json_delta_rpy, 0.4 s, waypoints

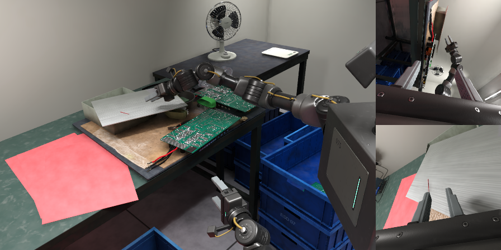R 725 -659 151, 84 -24 -49, -47 -78 -42, 30. L 464 -122 66, 42 -91 1, 0 0 100, 70. Camera 497 721 772, 4 -87 -48, -100 -2 -6

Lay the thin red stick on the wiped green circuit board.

{"right": {"position": {"x": 71.0, "y": 33.2, "z": -13.9}, "rotation": {"roll": -15.7, "pitch": 7.4, "yaw": -1.7}, "grip": 0.25}, "left": {"position": {"x": -0.1, "y": 0.0, "z": 0.0}, "rotation": {"roll": 0.0, "pitch": 0.0, "yaw": -0.1}}}
